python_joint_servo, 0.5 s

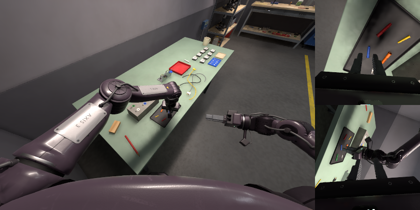R joints -48 70 32 115 -37 40 105, 414 -253 240, 35 88 -32, -32 43 84, 30. L joints 83 -12 -119 48 -56 1 144, 581 -82 51, 24 -5 -97, 19 98 0, 24. Torso joints 841. Camera 131 -2 696, 62 1 -79, 2 -100 0
right.servo_j([-0.833, 1.229, 0.552, 2.011, -0.650, 0.701, 1.826])
right.gripper.move(0.030)
left.servo_j([1.441, -0.209, -2.080, 0.834, -0.969, 0.016, 2.519])
left.gripper.move(0.024)
torso.move(0.841)

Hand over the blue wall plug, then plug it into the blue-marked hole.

right.servo_j([-0.835, 1.215, 0.530, 2.001, -0.630, 0.730, 1.804])
left.servo_j([1.436, -0.212, -2.083, 0.825, -0.964, 0.015, 2.516])
